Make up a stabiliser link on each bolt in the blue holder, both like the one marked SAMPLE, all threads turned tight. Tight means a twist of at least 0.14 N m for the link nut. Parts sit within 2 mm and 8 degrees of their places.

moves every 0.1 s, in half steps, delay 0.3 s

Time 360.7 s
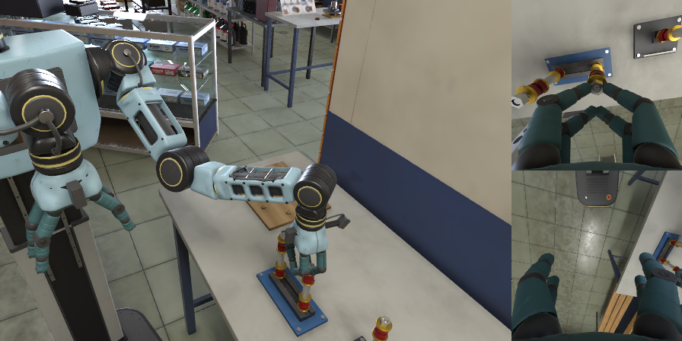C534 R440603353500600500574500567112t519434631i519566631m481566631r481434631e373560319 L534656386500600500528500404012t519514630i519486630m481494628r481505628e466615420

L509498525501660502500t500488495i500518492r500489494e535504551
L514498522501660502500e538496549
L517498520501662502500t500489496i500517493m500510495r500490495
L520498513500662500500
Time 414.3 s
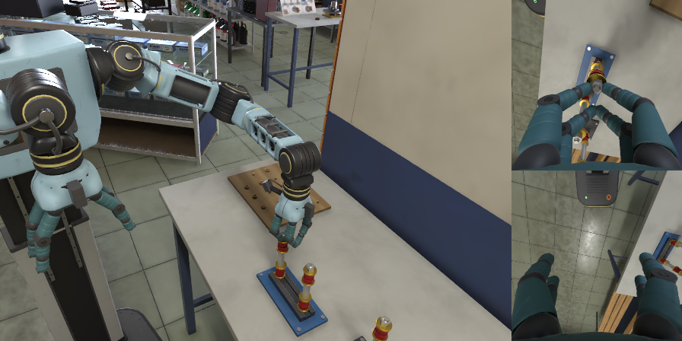C534 R440603353500600500574500567112t519434631i519566631m481566631r481434631e373560319 L529656408500600499568500573011t519513630i519486630m481494630r481504630e489600474

L493498500500522500500i503534478
L493498500502528499500i503534478
L493498500502526499500i503534478
L494498499500520500500i503534478
L496498500500512500500i503534478
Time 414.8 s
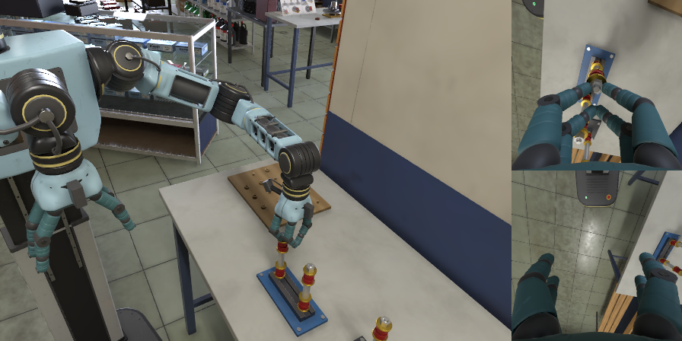C534 R440603353500600500574500567112t519434631i519566631m481566631r481434631e373560319 L529656408500600499573500568011t519513630i519486630m481494630r481504630e489600474

Li503534478
Li503534478
Li503534478
Li503534478
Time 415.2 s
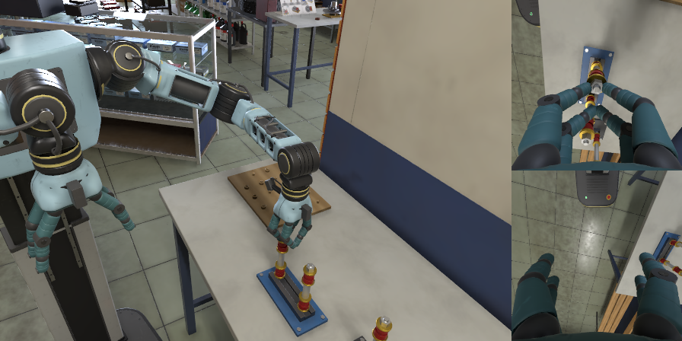C534 R440603353500600500574500567112t519434631i519566631m481566631r481434631e373560319 L529656407500600499579500561011t519514630i519486630m481494630r481504630e489600474

L496498500500508500500i503534478
L494498499500522500500i503534478
L493498500500532500500i503534478
L493498500500528500500i503534478
Li504534478
